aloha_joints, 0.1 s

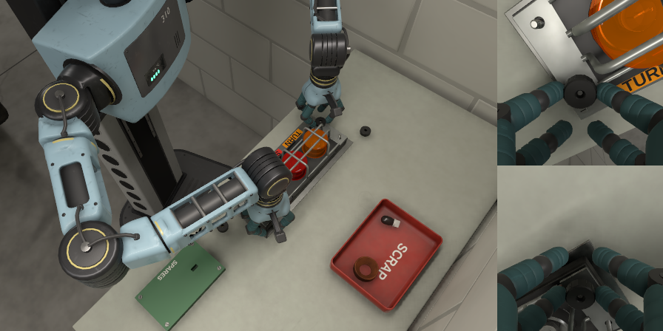R joints 81 53 -85 111 -96 90 17, 446 -199 49, 0 0 -100, -76 -65 0, 18, tips 19 -17 131, 19 17 131, -19 20 131, -19 -19 131. L joints 90 37 -95 104 89 -85 108, 451 107 49, 0 0 -100, -76 -65 0, 23, tips 18 19 131, 19 -19 131, -19 -14 131, -19 14 130. Torso joints 672. Base. Camera 596 -530 927, -24 44 -87, 91 40 -5
[1.569, 0.638, -1.661, 1.816, 1.548, -1.482, 1.885, 0.20, 0.018, 0.019, 0.131, 0.019, -0.019, 0.131, -0.019, -0.014, 0.131, -0.019, 0.014, 0.130, 1.413, 0.931, -1.481, 1.931, -1.670, 1.570, 0.288, 0.16, 0.019, -0.017, 0.131, 0.019, 0.017, 0.131, -0.019, 0.020, 0.131, -0.019, -0.019, 0.131, 0.672, 0.000, 0.000, 0.000]

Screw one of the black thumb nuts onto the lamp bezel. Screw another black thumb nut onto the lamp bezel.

[1.565, 0.639, -1.653, 1.821, 1.546, -1.488, 1.949, 0.07, 0.018, 0.016, 0.130, 0.019, -0.012, 0.129, -0.019, -0.009, 0.128, -0.019, 0.009, 0.128, 1.413, 0.930, -1.480, 1.936, -1.678, 1.571, 0.224, 0.12, 0.019, -0.015, 0.130, 0.019, 0.013, 0.130, -0.019, 0.015, 0.130, -0.019, -0.013, 0.129, 0.672, 0.000, 0.000, 0.000]
